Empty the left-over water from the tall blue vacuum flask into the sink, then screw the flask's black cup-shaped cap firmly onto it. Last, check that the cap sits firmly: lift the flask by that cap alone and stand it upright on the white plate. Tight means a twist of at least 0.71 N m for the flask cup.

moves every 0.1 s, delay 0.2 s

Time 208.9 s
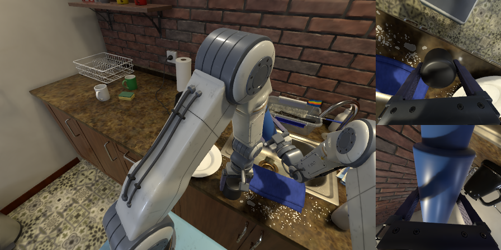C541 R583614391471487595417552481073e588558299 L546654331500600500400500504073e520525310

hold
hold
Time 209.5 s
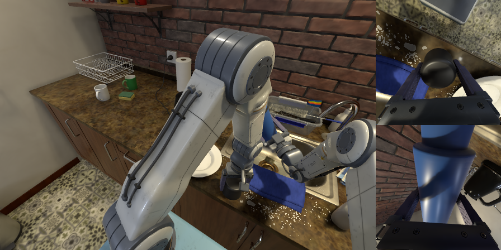C541 R583614391471487595417552481073e588558299 L546654331500600500400500504073e520525310

R482511503499501481500 L499485500499495500500
R472519504498502470500 L499475500499491500500
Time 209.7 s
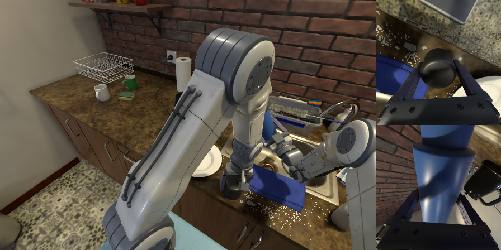C541 R583614391471487595417552481073e588558299 L546654331500600500400500504073e520525310

R468524503498502463500 L500469500500489500500
R468528502497500458500 L500466500500487500500
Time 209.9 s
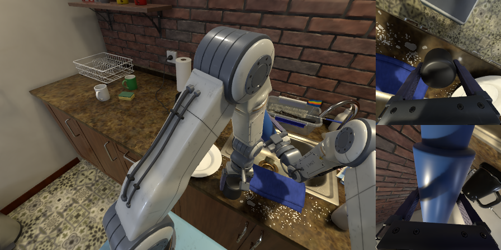C541 R581616392470489595421558482073e586557300 L546652331500600500400500502073e518524309

R471528500497499456500 L500464502500485500500
R477525497498497455500 L499462506500480500500
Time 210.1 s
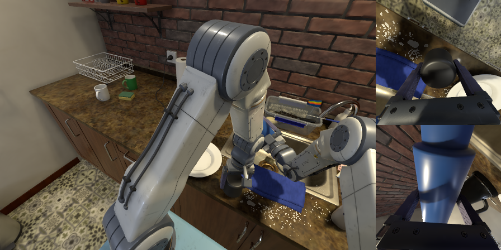C541 R576620392470496595433572482073e583556300 L546647331500600500400500496073e516521307

R482520494499495455500 L498461509500476500500
R490513491500493456500 L497459512500472500500
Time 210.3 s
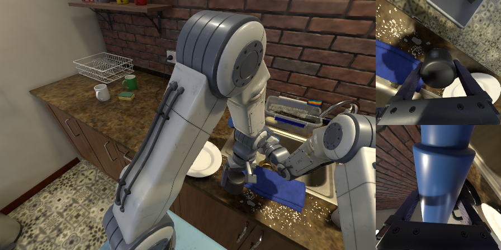C540 R570618392469506595453586480073e580549301 L545636331500600500401500488073e512513304

R497505489502492456500 L496459514500470500500
R504496489504491456500 L496458516500468500500
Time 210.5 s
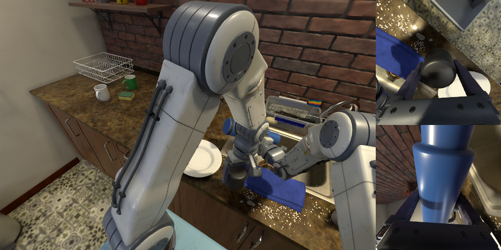C540 R566622392470514594476595478073e577547301 L545630332500600500403500476073e508510302

R511489489506490457500 L496459516500468500500
R518483491509489457500 L496459516500468500500
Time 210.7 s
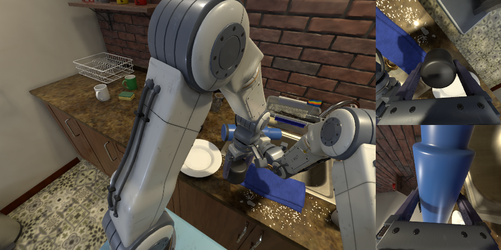C541 R567630390471521593501598478073e577550300 L545629335500600500408500461073e505514300

R522479493511488458500 L496459516500468501500
R515479499512487460500 L496458517500468501500
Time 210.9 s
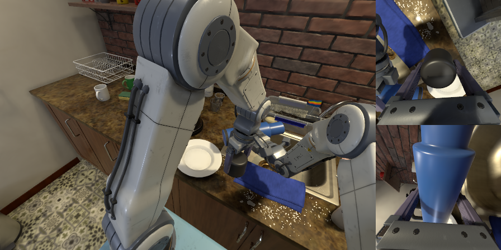C541 R568628389472526592526595482073e577547297 L545622337501600500417500445073e502513299

R503481505513486462500 L495459517500468500500
R482487514514484464500 L495461519500468500500
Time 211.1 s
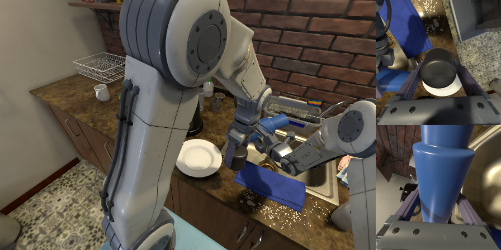C541 R571626387472527592548587489073e578544295 L544616340501600500428500431073e499512298

R463491521515483466500 L494463522500468500500
R449496526515481468500 L494466526500468500500
